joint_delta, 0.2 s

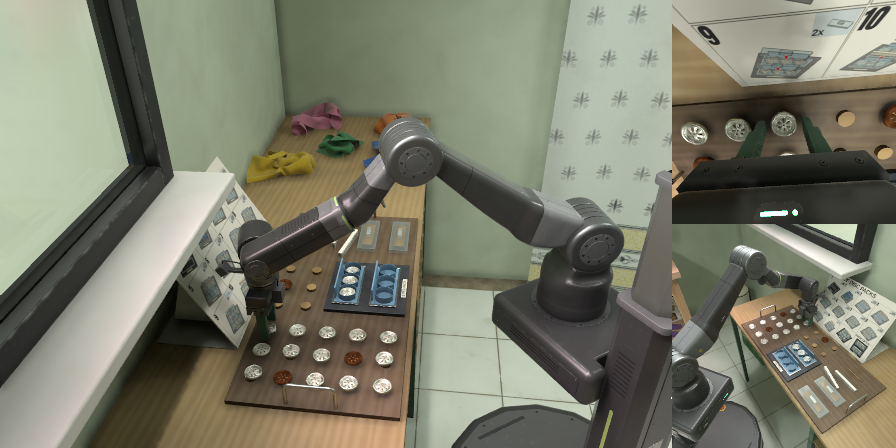R joints -71 65 51 0 64 16, 339 616 33, 0 0 -100, 82 -57 0, 52. Torso joints 434. Base. Camera -664 884 938, 77 -35 -53, -44 -90 -5

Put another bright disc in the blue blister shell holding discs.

R500500499500501500483 B500500500
